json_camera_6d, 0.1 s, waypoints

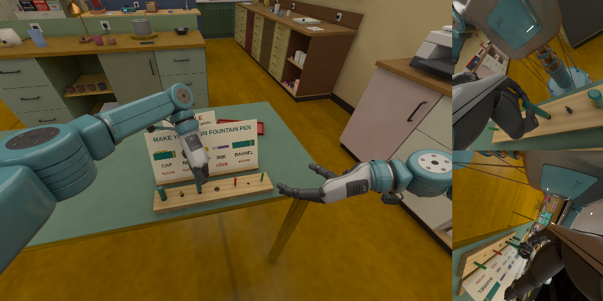R 178 67 456, -55 -16 82, -79 42 -45, 96, tips 15 -12 123, 21 104 125, 4 106 126. L -80 78 540, 1 73 68, -55 -57 61, 4, tips 18 -33 106, 19 -60 108, 7 -45 63. Base. Head -6 43. Camera 520, 0 -73 -68
{"right": {"position": [0.178, 0.067, 0.456], "rotation": [0.272, 0.893, 0.359, -0.790, 0.420, -0.446], "gripper": 0.096, "thumb": [0.015, -0.012, 0.123], "index": [0.021, 0.104, 0.125], "middle": [0.004, 0.106, 0.126]}, "left": {"position": [-0.080, 0.078, 0.540], "rotation": [-0.833, 0.386, -0.397, -0.554, -0.565, 0.612], "gripper": 0.004, "thumb": [0.018, -0.033, 0.106], "index": [0.019, -0.060, 0.108], "middle": [0.007, -0.045, 0.063]}, "base": [0.000, 0.000, 0.000], "head": [-0.101, 0.751]}

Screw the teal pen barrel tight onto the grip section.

{"right": {"position": [0.178, 0.067, 0.456], "rotation": [0.267, 0.897, 0.352, -0.793, 0.412, -0.448], "gripper": 0.096, "thumb": [0.015, -0.012, 0.123], "index": [0.021, 0.106, 0.124], "middle": [0.004, 0.106, 0.126]}, "left": {"position": [-0.080, 0.078, 0.540], "rotation": [-0.829, 0.384, -0.405, -0.559, -0.565, 0.607], "gripper": 0.000, "thumb": [0.018, -0.035, 0.105], "index": [0.019, -0.057, 0.106], "middle": [0.007, -0.044, 0.064]}, "base": [0.000, 0.000, 0.000], "head": [-0.095, 0.747]}
